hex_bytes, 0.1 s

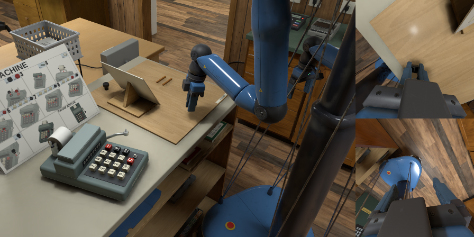R 552 761 1170, 0 100 0, 88 0 47, 94. L 69 733 1010, -12 99 -4, -23 1 97, 18. Base. Camera 1636, 2 62 79, 100 -3 0

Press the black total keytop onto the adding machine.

80080080080080080000093776D7D08407CC898FF1800800800
